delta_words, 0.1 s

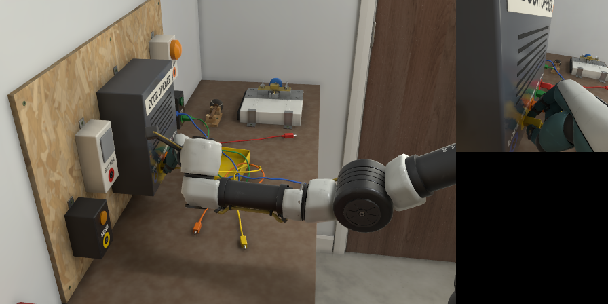R -158 573 961, -53 79 32, 17 -27 95, 0, tips 10 43 121, 15 66 127, 7 45 63, -10 43 56, -22 42 51. Base. Camera 700, -1 49 87, 100 2 0

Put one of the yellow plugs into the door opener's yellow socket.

R right 1 down 4 near 5 ccw 1 open 2t500495500i500502499m500500500r499500500l500500501 B500500500
